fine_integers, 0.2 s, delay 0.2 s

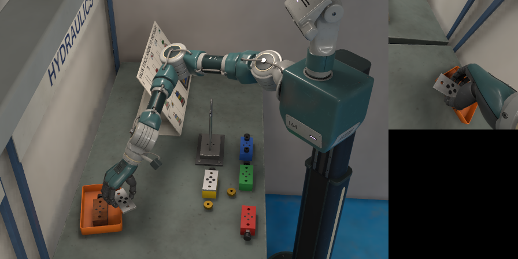R 545 -311 93, 0 2 -100, 99 -12 0, 41, tips 16 18 124, 21 74 126, 4 74 125, -13 74 122, -28 70 109. Base. Camera 1114 731 1334, -49 -59 -64, -76 65 -1
54471,-31124,9327,-23338,-20792,-246,4120,1583,1797,12435,2112,7421,12569,393,7412,12534,-1276,7406,12175,-2752,6996,10913,0,0,0

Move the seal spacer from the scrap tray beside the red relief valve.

50899,-27171,9478,-19725,-24189,-240,2674,1484,3198,12234,2097,6580,12440,407,6878,12415,-1266,7133,12095,-2753,6978,10912,-7,1,0
